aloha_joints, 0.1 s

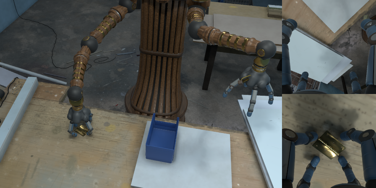R joints 25 76 -79 40 72 -86 -51, 906 -330 18, 0 0 -100, 43 90 0, 84, tips 0 -52 179, 52 0 179, 0 51 179, -52 0 179. L joints -3 103 84 54 -96 -102 38, 807 548 360, 0 0 -100, 0 -100 0, 195, tips 0 110 179, 110 0 179, 0 -110 179, -110 0 179. Torso joints 253. Camera 1921 216 1298, -73 -14 -67, -20 98 2
[-0.057, 1.793, 1.461, 0.942, -1.677, -1.785, 0.663, 1.00, 0.000, 0.110, 0.179, 0.110, 0.000, 0.179, 0.000, -0.110, 0.179, -0.110, 0.000, 0.179, 0.442, 1.320, -1.373, 0.697, 1.262, -1.497, -0.891, 0.43, 0.000, -0.052, 0.179, 0.052, 0.000, 0.179, 0.000, 0.051, 0.179, -0.052, 0.000, 0.179, 0.253]

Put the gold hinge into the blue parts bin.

[-0.058, 1.793, 1.461, 0.942, -1.677, -1.785, 0.663, 1.00, 0.000, 0.110, 0.179, 0.110, 0.000, 0.179, 0.000, -0.110, 0.179, -0.110, 0.000, 0.179, 0.442, 1.320, -1.373, 0.696, 1.263, -1.498, -0.891, 0.39, 0.000, -0.047, 0.179, 0.047, 0.000, 0.179, 0.000, 0.047, 0.179, -0.047, 0.000, 0.179, 0.253]
